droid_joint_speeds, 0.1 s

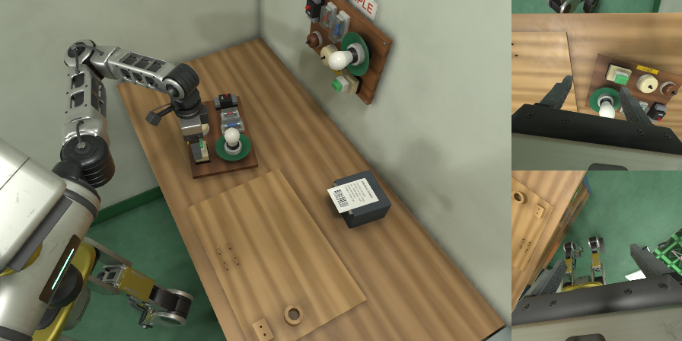R joints 149 45 -117 106 -48 97 -126, 352 -196 331, 0 0 -100, 0 -100 0, 110. L joints 83 120 -68 136 -76 98 -136, 198 422 166, 0 0 -100, -45 90 0, 80. Torso joints 351. Base. Camera 499 -152 933, -13 55 -82, 98 22 -1

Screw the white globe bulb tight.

done
